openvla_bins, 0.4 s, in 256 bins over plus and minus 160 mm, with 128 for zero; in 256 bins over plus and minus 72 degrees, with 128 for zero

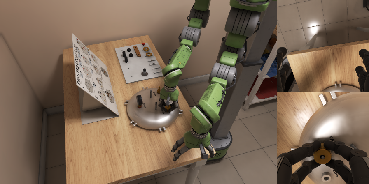R 160 86 1148, 3 70 72, -98 -13 16, 4, tips 19 -10 145, 18 9 145, -18 10 145, -18 -11 145. L 219 246 856, 3 69 72, -100 7 -3, 126, tips 18 74 147, 18 -74 147, -18 -74 147, -18 74 147. Base. Camera 1730, -3 -70 -72

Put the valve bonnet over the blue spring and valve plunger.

128 127 128 130 187 189 0 128 128 128 128 128 128 128 128 128 128 128 128 128 128 128 128 128 128 255 128 128 128 128 128 128 128 128 128 128 128 128 128 128 128
